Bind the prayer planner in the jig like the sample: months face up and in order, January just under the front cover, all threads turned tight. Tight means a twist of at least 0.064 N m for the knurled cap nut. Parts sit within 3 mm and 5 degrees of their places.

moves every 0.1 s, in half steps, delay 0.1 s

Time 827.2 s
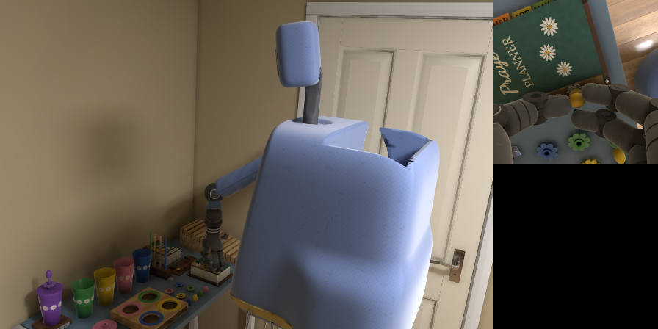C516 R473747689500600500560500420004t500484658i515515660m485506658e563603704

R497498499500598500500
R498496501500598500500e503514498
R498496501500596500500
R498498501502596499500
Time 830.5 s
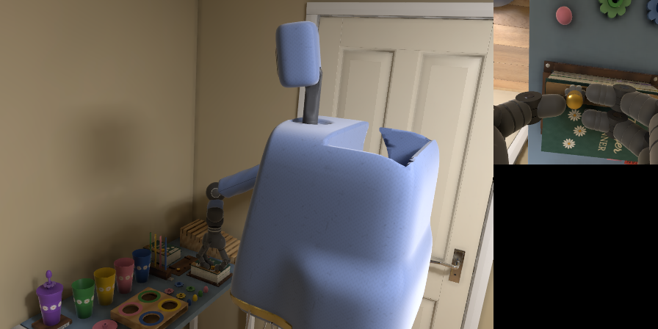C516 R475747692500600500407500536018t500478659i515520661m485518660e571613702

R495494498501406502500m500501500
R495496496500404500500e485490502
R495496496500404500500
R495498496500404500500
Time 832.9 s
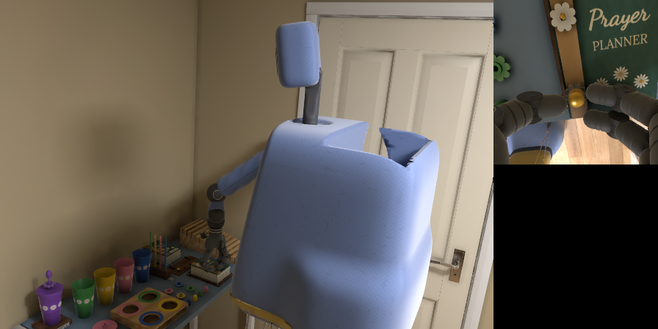C516 R476747689500600501560500580019t500479659i515520661m485519660e560594705

R502496503498404501500e484484500
R504498502500422500500
R500496500500462500500
R502496496500490500500
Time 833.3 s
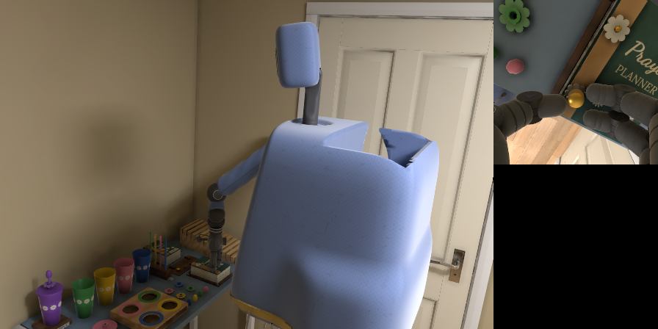C516 R476747690500600500502500600019t500479659i515520661m485519660e558590705

hold
hold
Rt500505500i500494499m500495500
R499498498
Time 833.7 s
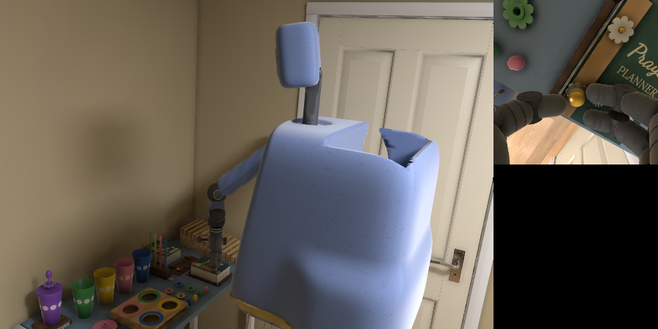C516 R476747690500600500501500600018t500479659i515520661m485519660e558590705

Rt500505500i500494500m500495500
Rt500499500i500501500m500495500
Ri500501500m500495500
Rm500495500
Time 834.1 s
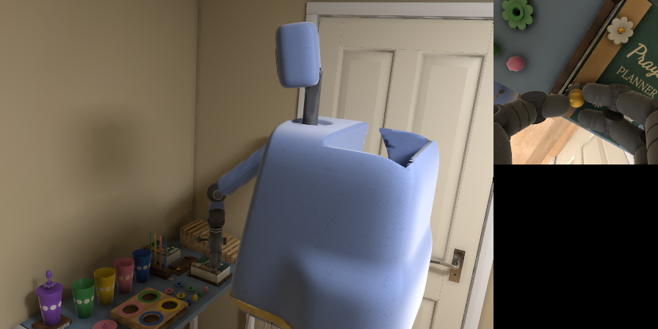C516 R476747690500600500501500600010t500482659i515516661m485513660e557590705

Rm500495500
Rt500502499i500498499m500500499
Rt500505498i500496498m500499498
Rt500506497i500495498m500498498
hold
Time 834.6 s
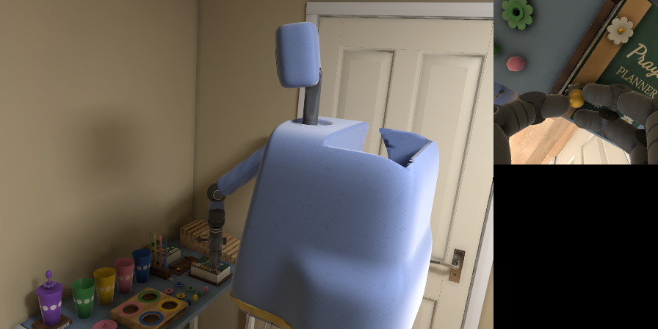C516 R476747690500600500501500600007t500483658i515516660m485509659e557590705

Ri500495498
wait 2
Rt500505498
hold
R501496497500518500500
R501496493500556500500
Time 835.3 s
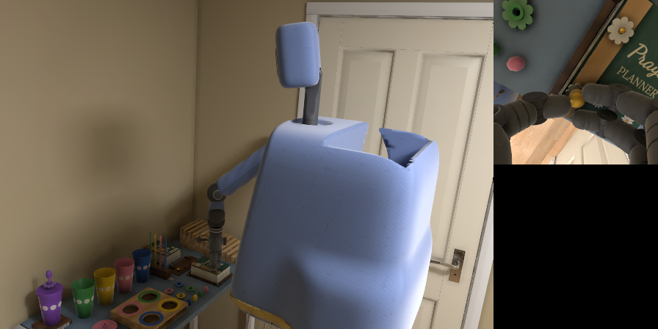C516 R476747690500600500501500600005t500484658i515515660m485507658e557590705

R501498493500584500500
R499498494500594500500e506518499
R498496492502594499500
R496498493502594499500
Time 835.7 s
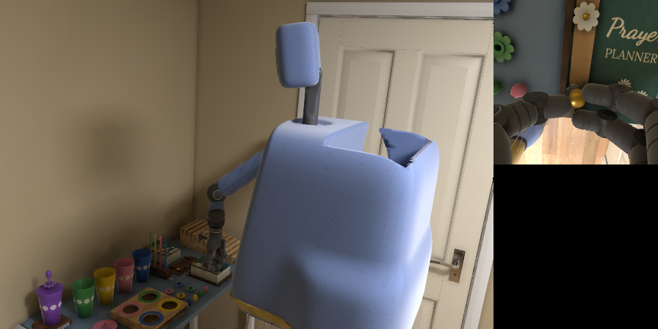C516 R476747689500600500545500589004t500485658i515515660m485507658e560593705

R496498493500594500500
R497496495500594500500
R495496496500594500500e503518498
R495498496500594500500
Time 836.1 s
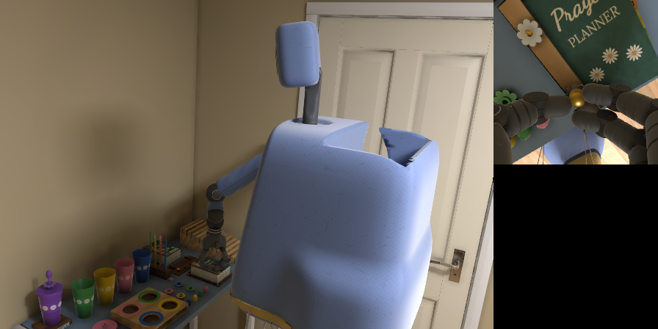C516 R475747689500600500593500537004t500485658i515516660m485507658e562598705

R495498496499594498500
R496496498501596497500e499514498
R495498498502598499500
R496498500502598499500
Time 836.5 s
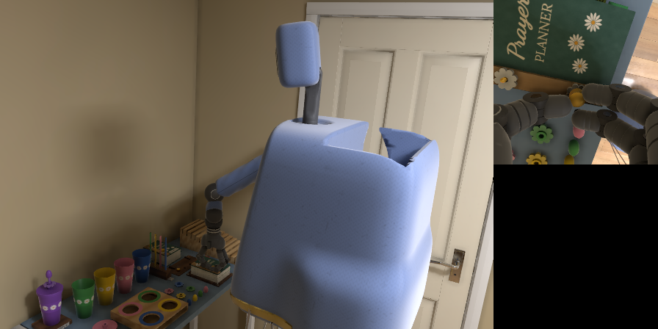C516 R474747689500600500594500466004t500485658i515516660m485507658e562601704

R496496500500598500500
R498496501500598500500e503514498
R498496501502598499500
R498498501502598499500
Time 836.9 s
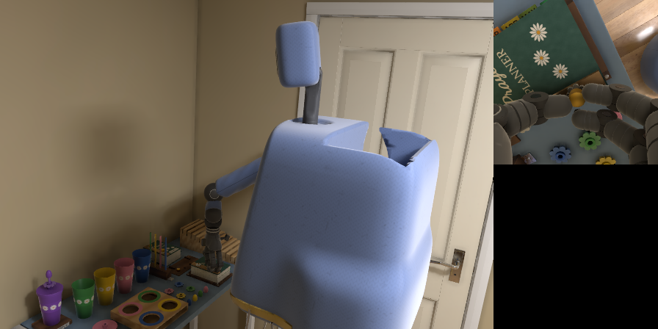C516 R473747690500600500537500407004t500485658i515516660m485507658e564604704

R498498501500598500500
R501496502500596500500e508514498
R501496502502596499500
R500496500502598499500
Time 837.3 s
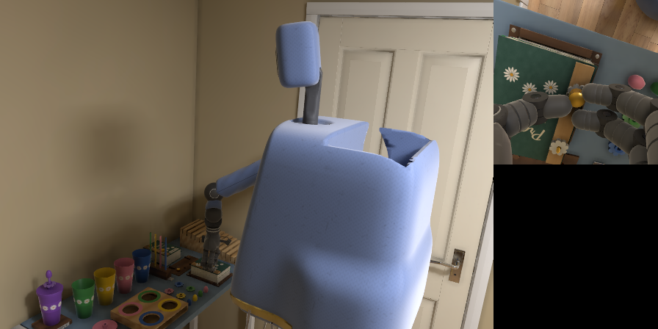C516 R473747691500600500472500404004t500484658i515515660m485507658e566607703

R502498499500598500500e505514497
R502496499500598500500
R503496498500596500500
R503496498500594500500
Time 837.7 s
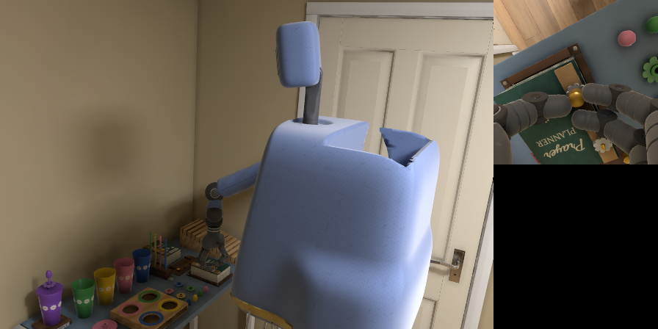C516 R474747692500600500410500456004t500484658i515515660m485507658e569610703

R502496496502594499500e508510498
R502496496502594499500
R502496496500594500500
R502498495500594500500e505512497
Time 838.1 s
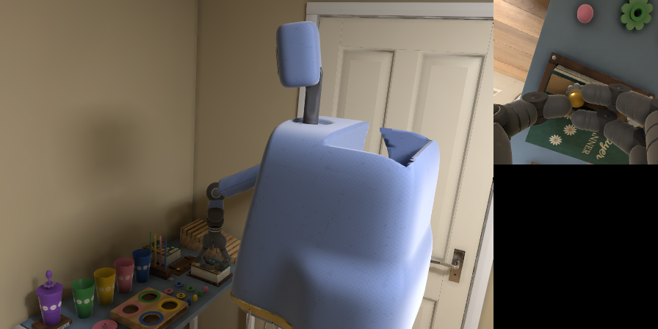C516 R475747692500600500402500518004t500484658i515515660m485507658e571613702

R502496495500594500500
R502496492500594500500
R501498493500594500500
R501498493502576499500e499508498
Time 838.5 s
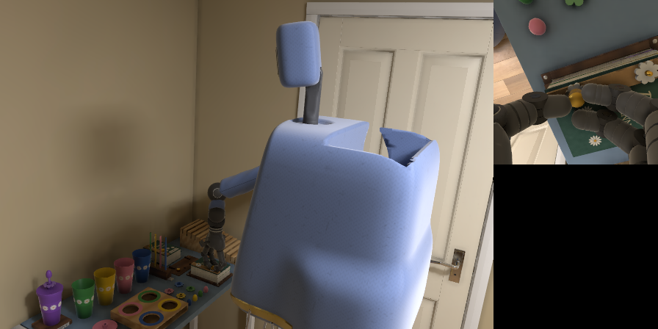C516 R476747691500600500438500578004t500484658i515515660m485507658e574615702

R500496496500538500500
hold
R499496498500500500500
hold
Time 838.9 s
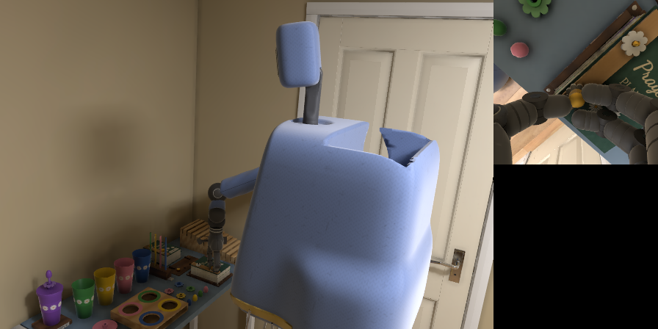C516 R476747691499600500478500597004t500484658i515515660m485507658e574616701

hold
R499496498500496500500t500502499i500497499
R499496498500494500500t500501500i500499500
R499496498500492500500t500499500i500501500m500501500
R499496498500486500500t500497500i500503500m500503500
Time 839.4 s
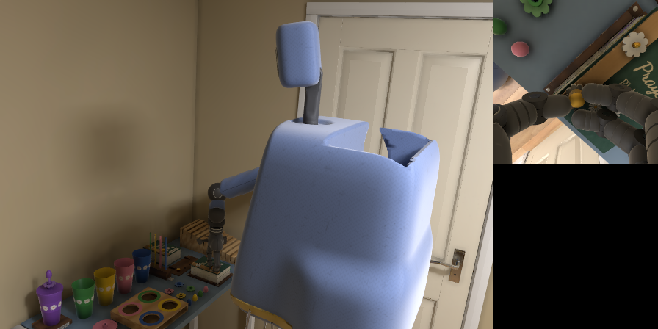C516 R476747691500600500476500597005t500484658i515515660m485507658e574616701

R498496501500456500500t500496499i500504499m500505500
R497496502500424500500t500495500i500505500m500509501
R497496502500410500500t500496500i500502500m500509501
R498496501500408500500t500499500m500507501e490488503
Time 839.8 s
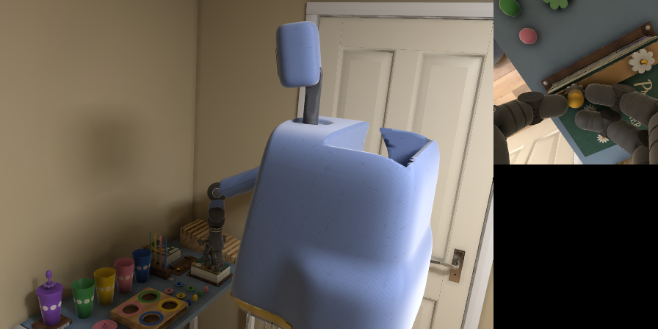C516 R476747691500600500445500584014t500479658i515520660m485512658e573615702

R497496499501406502500t500501500i500499500m500504501
R496496500501404502500
R497498499500404500500e486488503
R495496498500404500500
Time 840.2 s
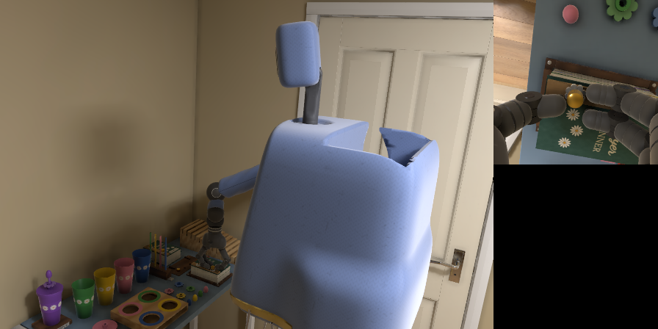C516 R475747692500600500404500527018t500479658i515520660m485519659e571613702

R494496497500404500500
R495496496500404500500
R496496493501404502500e488486502
R496496493501404502500e483484503
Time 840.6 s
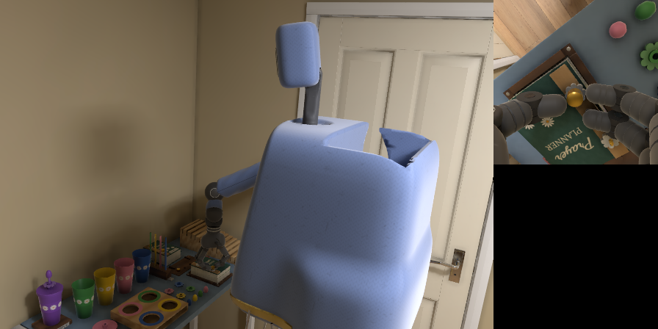C516 R473747692500600500411500455018t500479658i515520660m485519660e568610703

R498496492500402500500e488486502
R498498492498402501500
R500498491500404500500
R500496491501404502500
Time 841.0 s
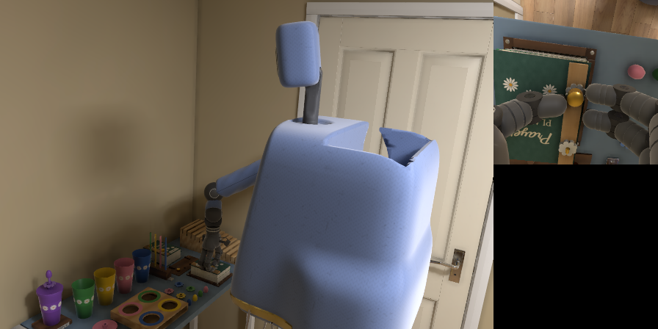C516 R473747691500600500465500406018t500479658i515520660m485519660e566607703

R502496492500404500500e488484502
R502496492500404500500
R502496492501402502500
R507498492500402500500
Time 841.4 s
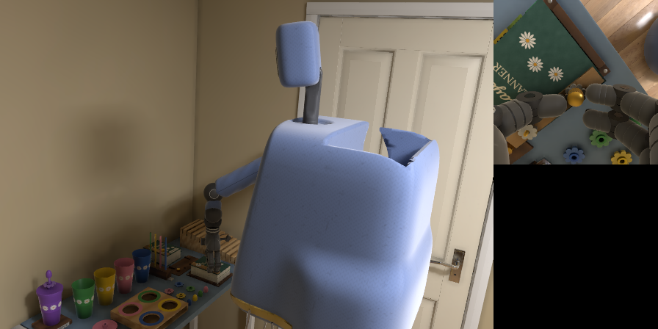C516 R472747690500600500538500407018t500479658i515520660m485519660e564604704

R506496494500404500500e492484502
R504496495498404501500e492482502
R506496494498404501500
R507496496501404502500
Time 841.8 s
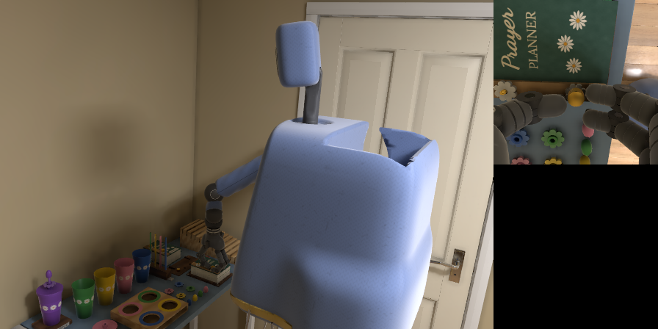C516 R473747689500600500591500458018t500479658i515520660m485519660e562601704

R508498498501402502500e492482502
R508496498500404500500
R506496499500404500500
R504496500500402500500
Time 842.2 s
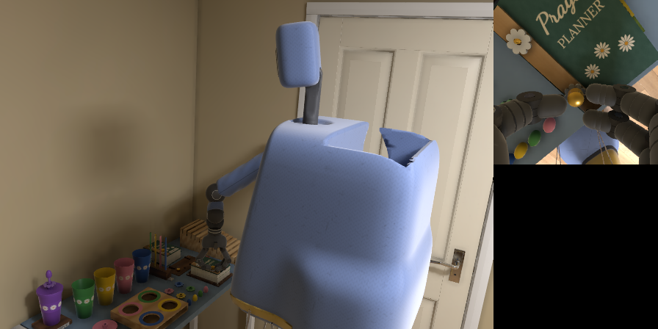C516 R475747689500600500595500530018t500479658i515520660m485519660e561597705

R505496502498404501500
R504496502498404501500e487482501
R504496502501404502500
R502496503501404502500
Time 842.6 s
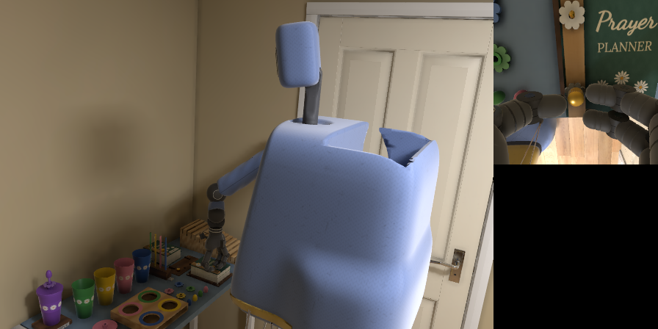C516 R476747689500600500550500587018t500479658i515520660m485519660e560593705

R504498502500428500500
R500496500500468500500
R501496497
hold
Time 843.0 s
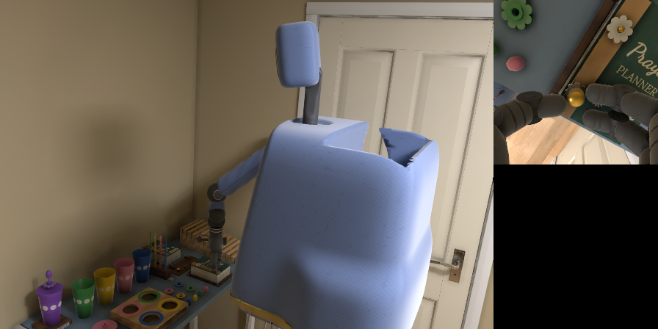C516 R476747690500600500501500600018t500479658i515520660m485519660e558591705

Rt500501500i500499500
Rt500505500i500495500m500496500
hold
R498498497t500504500i500495500m500495500
Rt500499500i500500499m500496500
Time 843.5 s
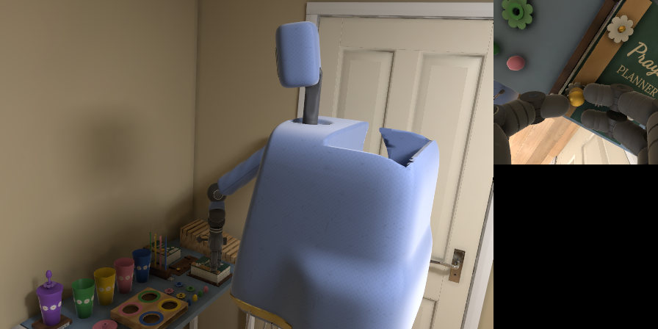C516 R476747690500600500501500600012t500482658i515517660m485516660e558591705

Rt500498500m500496500
R501496497m500495500
hold
Rm500495500
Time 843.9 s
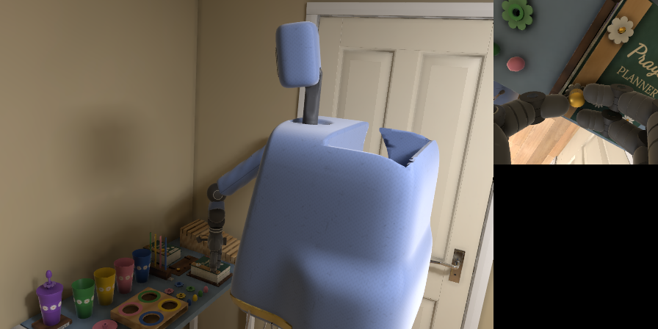C516 R476747690500600500502500600011t500481658i515517660m485511660e558591705

Rt500502500i500499500m500501500
Rt500504498i500497499m500500499
Rt500505497i500496498m500499498
Rt500503498i500497499m500499499
Rt500504499i500496499m500498500
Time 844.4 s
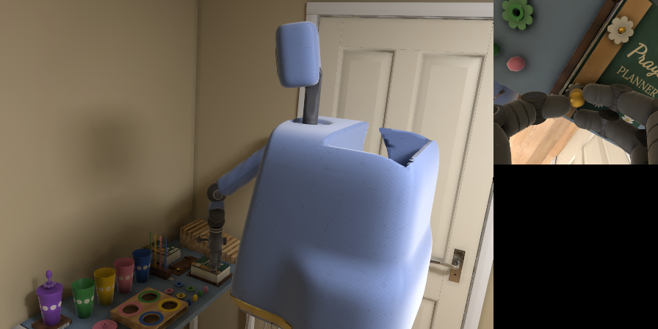C516 R476747690500600500502500600007t500483658i515516660m485509659e558591705

Rm500499500
Rm500499500
R501498497t500504499i500495498m500499500
hold
Rm500499500
R501498497500524500500
R499498494500564500500e504510500
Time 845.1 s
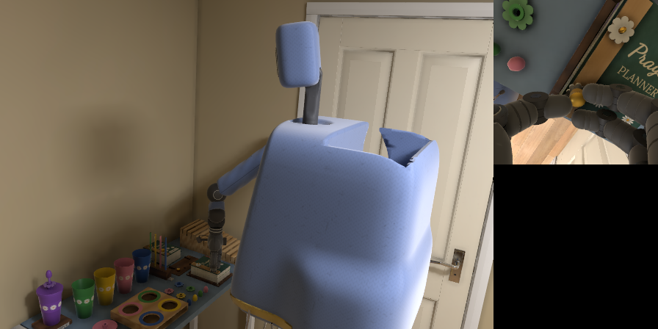C516 R476747690500600500504500600004t500485658i515516660m485506659e558591705

R499498494500588500500t500504498i500494498m500499500
R499498494502594499500
R498498492501594497500
R496498493499594498500e506518499
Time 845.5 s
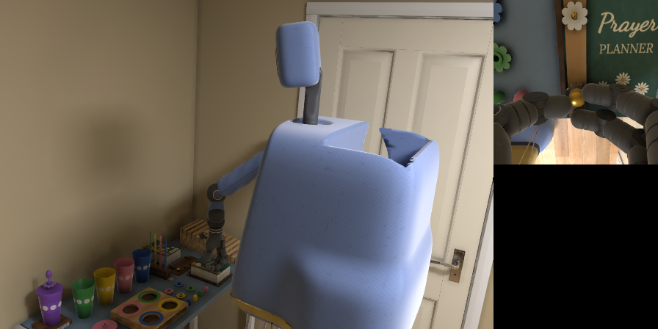C516 R475747689500600501564500577004t500485658i515516660m485506658e560594705

R496498493500594500500e506516499
R497498495502592499500e506518499
R497498495502592499500
R495498496500594500500
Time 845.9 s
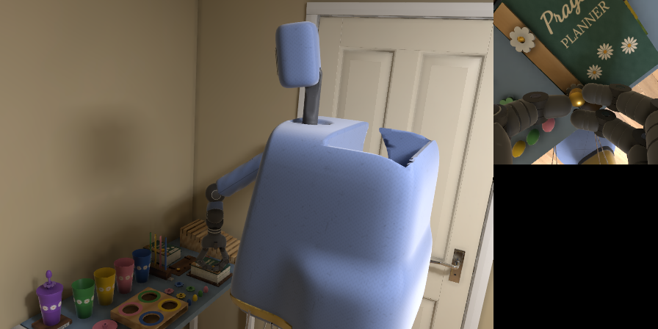C516 R474747689500600500599500516004t500485658i515516660m485505658e561597705

R495498496500596500500e503516498
R496498498500598500500
R495498498500598500500
R497498499499598498500
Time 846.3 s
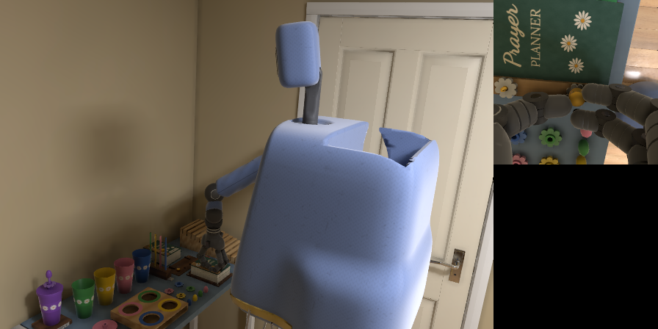C516 R473747689500600500584500445004t500484658i515515660m485505658e563601704

R498498501501598497500e499512498
R498498501502598499500
R498498501502596499500
R501498502500598500500
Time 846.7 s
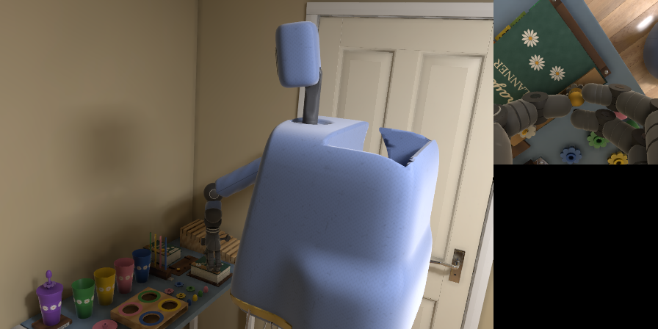C516 R473747690500600500524500403004t500484658i515515660m485505658e564604704

R501496502500598500500e508514498
R501496502502598499500
R500498500502598499500
R502498499500598500500
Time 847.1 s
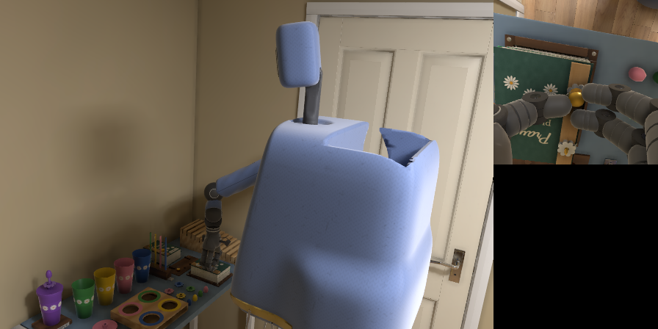C516 R473747691500600500451500413004t500484658i515515660m485505658e566607703

R503498498500598500500e508512498
R503498498502596499500
R503496498502596499500
R503496498500594500500
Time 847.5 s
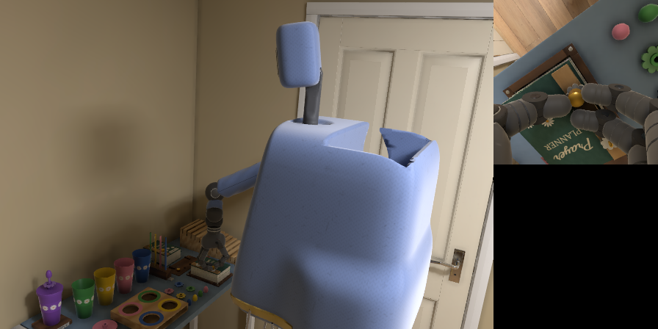C516 R474747692500600500405500469004t500484658i515515660m485505658e569610703

R502498496500594500500e508510498
R504496495500594500500
R503496494502594499500
R503498494502594499500
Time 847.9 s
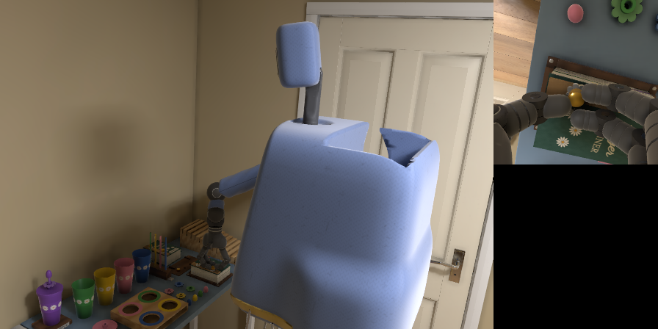C516 R475747692500600500405500531004t500484659i515515660m485505658e572613702

R502498495500594500500e505510497
R501496493500594500500
R501496493500592500500
R501498493500568500500
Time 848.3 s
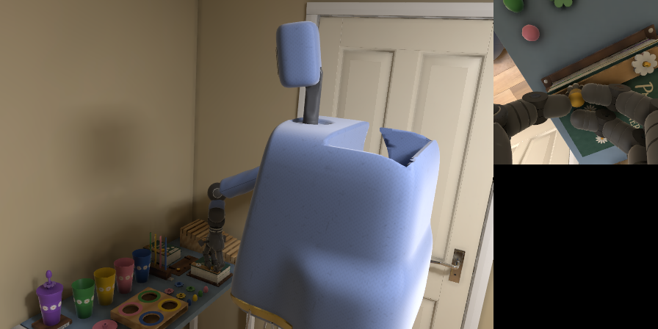C516 R476747691500600500449500586004t500484659i515515660m485505658e573615702

R500498496500530500500
hold
hold
R499496498t500503499i500496498
R499496498500494500500t500501500i500499500
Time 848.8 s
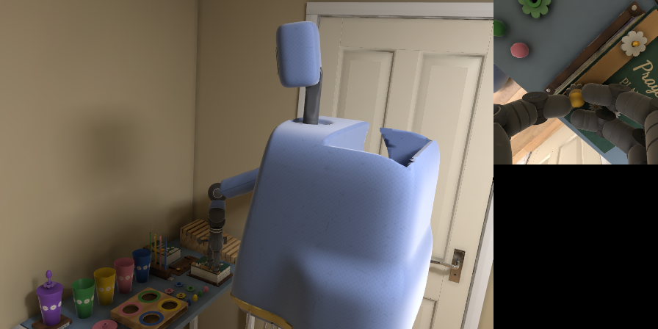C516 R476747691499600500478500597004t500484658i515515660m485505658e575617701

R499496498500492500500t500499500i500501500m500501500
R499496498502486499500t500498500i500502500m500503500
R497496499500454500500t500497499i500503499m500504500e488492502
R498496501500422500500t500496499i500505499m500506500
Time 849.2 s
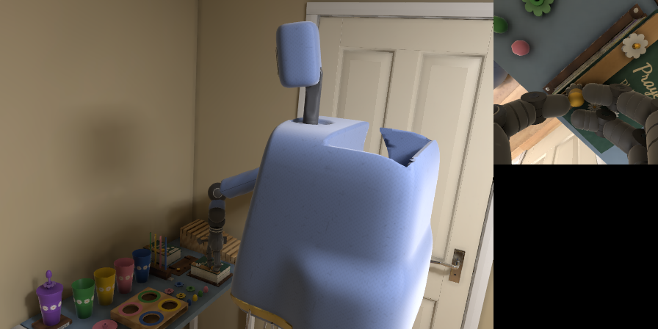C516 R476747691500600500472499596007t500482659i515516661m485506658e574617701

R498496504500408500500t500495500i500504500m500511501
R497498502500404500500t500497500i500501500
R496496500500406500500t500501500m500507501e490488503
R496496500500406500500
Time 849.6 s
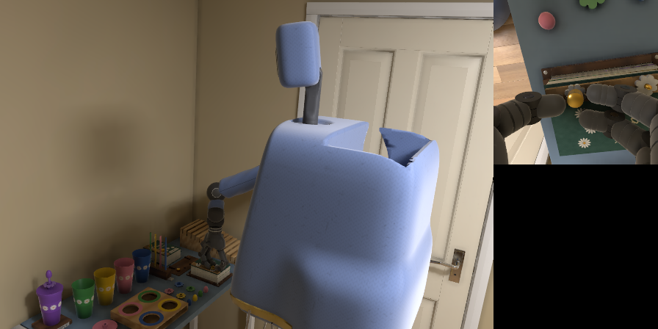C516 R475747692500600500419500559019t500477658i515520660m485516659e572614702

R495496498500406500500t500501500
R496496498501406502500e488488502
R496496498501406502500
R495496496498406501500
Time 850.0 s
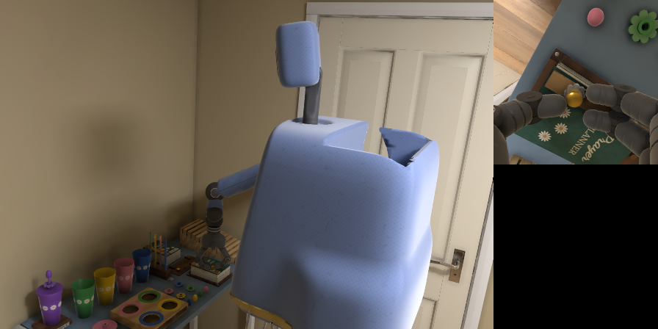C516 R474747692500600500400500491019t500479658i515520660m485519660e570611702

R497498495500406500500
R496498493501406502500e483488503
R496496493500406500500
R496494493500406500500
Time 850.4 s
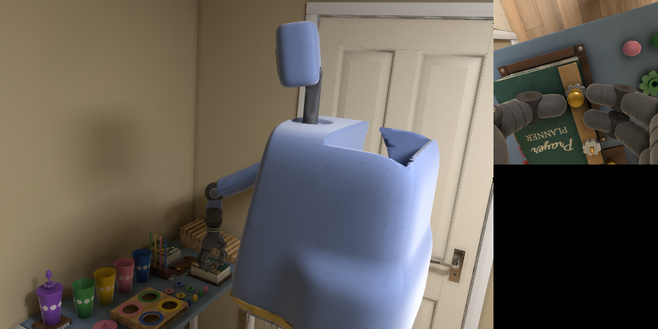C516 R473747691500600500432500427019t500479658i515520660m485519660e567609703

R500496491500406500500
R501498490500404500500e489490501
R501496490499402503500e488482502
R501496493499424503500e494490501
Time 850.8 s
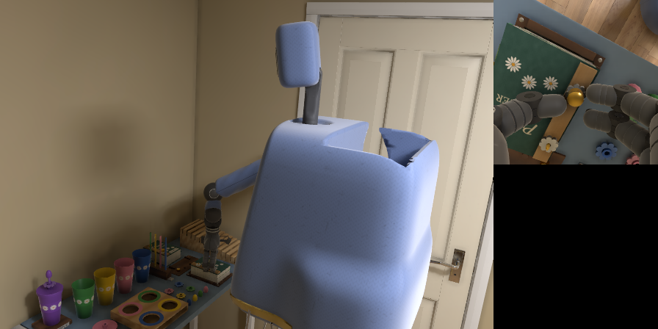C516 R472747690500600500498500400019t500479658i515520660m485519660e565606703

R502498496500466500500
R503498498
R501496497500500500500
hold
